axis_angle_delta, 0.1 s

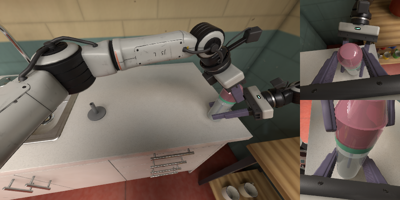R 459 -277 44, 14 82 -56, 99 -17 0, 59. L 456 -297 156, 13 -69 -72, -98 -18 0, 62. Base. Camera 150 1 433, 69 1 -73, 1 -100 0

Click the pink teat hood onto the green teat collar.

right position: 0.0 0.0 -0.1; rotation: -0.96 -0.26 0.00 0.3; gripper: 4.8
left position: 0.0 0.0 0.1; rotation: 0.93 0.35 0.02 0.2; gripper: 8.6
base: 0.0 0.0 0.0
